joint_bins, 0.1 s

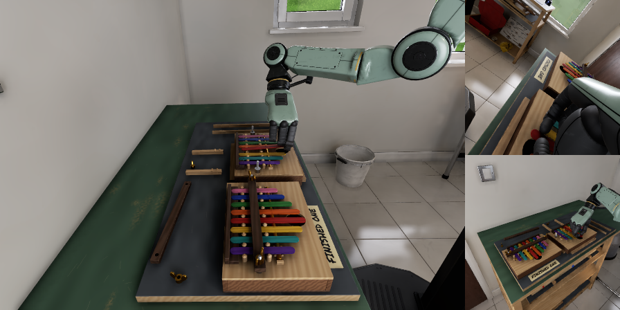R joints 18 16 75 33 -110 -117, 493 -37 77, 0 0 -100, -25 97 0, 1, tips 22 40 129, 25 68 131, 8 53 78, -13 50 69. Torso joints 827. Camera 431 629 434, 28 -82 -50, -95 -30 -3

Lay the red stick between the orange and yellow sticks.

128 128 126 128 130 128 0 128 128 128 128 128 128 128 128 128 128 128 128 128
